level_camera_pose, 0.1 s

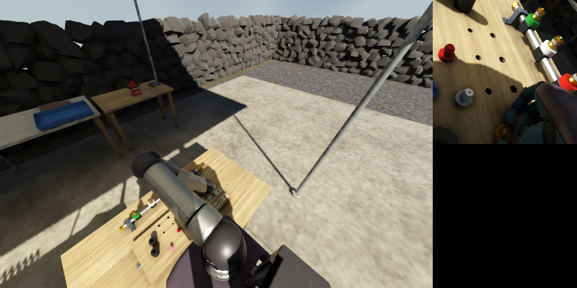R -162 887 386, 0 100 0, -100 0 -5, 12, tips 17 28 106, 17 66 107, 7 43 74, -10 40 66, -21 39 60. Base. Camera 886, 0 68 74, 100 0 0
R460722347500600500400500495012t500500500i500500500m500500500r500500500l500500500 B500500500

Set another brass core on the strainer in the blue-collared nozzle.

R460722347500600500400500495011t500497500i501496500
